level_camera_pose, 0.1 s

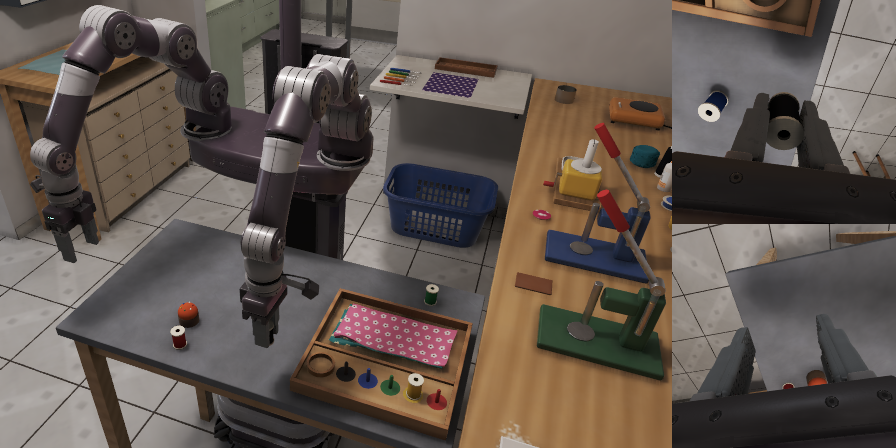R -536 760 992, 1 100 1, 35 -1 94, 60. L -111 811 795, -1 100 0, -35 0 -94, 30. Base. Camera 1783, 2 57 82, 100 -3 0
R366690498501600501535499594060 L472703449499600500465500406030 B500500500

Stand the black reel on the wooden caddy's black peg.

L485703447499600500465500406025
